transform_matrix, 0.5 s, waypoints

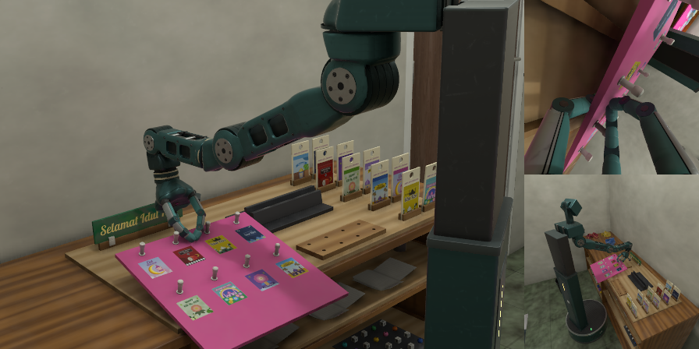R 502 -109 86, -65 41 -64, -54 34 77, 5, tips 0 -21 152, 4 2 150, -6 3 151. Base. Camera -238 1091 676, 40 -86 -30, -91 -41 -4
matrix: -0.532 -0.542 -0.651 0.502 -0.847 0.339 0.410 -0.109 -0.002 0.769 -0.640 0.086; gripper: 0.005; thumb: 0.000 -0.021 0.152; index: 0.004 0.002 0.150; middle: -0.006 0.003 0.151
base: 0.000 0.000 0.000

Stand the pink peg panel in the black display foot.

matrix: -0.531 -0.574 -0.624 0.500 -0.848 0.357 0.393 -0.108 -0.003 0.737 -0.676 0.106; gripper: 0.058; thumb: 0.000 0.024 0.117; index: -0.037 -0.021 0.092; middle: 0.039 -0.022 0.090
